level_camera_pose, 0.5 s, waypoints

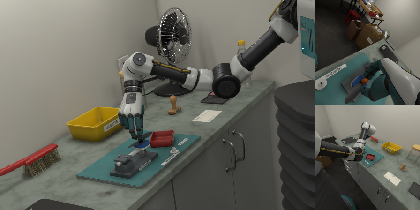R -149 635 1641, 0 100 1, -20 1 -98, 25, tips 15 27 124, 24 67 126, 6 66 125, -10 39 63, -22 40 56. Base. Camera 742, -4 31 95, 99 14 0
R463659660500600501480501402025t500500500i500500500m500500500r500500500l500500500 B500500500

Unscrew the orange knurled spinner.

R463659660500600500407500462025m501500500r500500503l501500503
